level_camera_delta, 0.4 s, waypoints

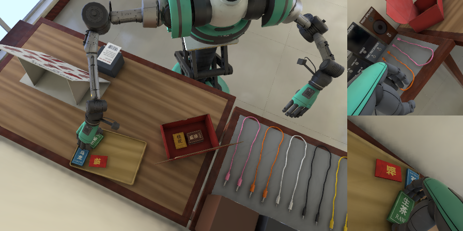R -331 955 218, -6 100 4, -55 0 -84, 67, tips 15 7 124, 21 89 125, 4 89 126, -13 87 122, -28 84 109. L 548 865 352, 0 99 -12, 68 9 73, 35, tips 15 -22 124, 21 -72 125, 4 -72 125, -12 -72 121, -27 -74 109. Base. Camera 975, 3 94 34, 100 -3 0

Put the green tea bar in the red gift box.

R531445491501495500485t500518499i500489500m500494500r500499500l500501500 L500500500500500500499t501500501i501500500m500501500r500500501l500500500 B500500500
